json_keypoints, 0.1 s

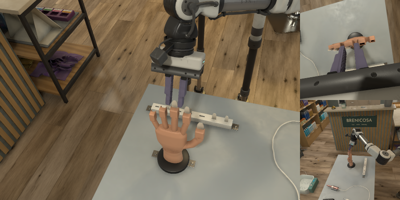R 810 11 272, 39 1 -92, 1 -100 0, 19. Camera 1217 163 780, -58 -31 -75, -36 93 -11
{"arm": {"points": [763.5, 10.3, 382.6, 809.8, 30.3, 272.0, 810.3, -8.5, 272.0]}}

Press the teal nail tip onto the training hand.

{"arm": {"points": [762.4, 10.8, 382.6, 808.6, 35.6, 271.9, 809.2, -12.8, 272.0]}}
